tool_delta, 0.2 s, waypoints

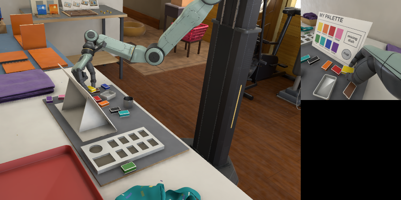R -266 621 1266, 36 88 -31, -65 0 -76, 11, tips 19 35 148, 21 77 150, 8 53 76, -14 50 68. Base. Camera 689, 3 47 88, 100 -6 0

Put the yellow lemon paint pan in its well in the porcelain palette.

R549501520499501502489t501512497i501489497m500500500r500502499
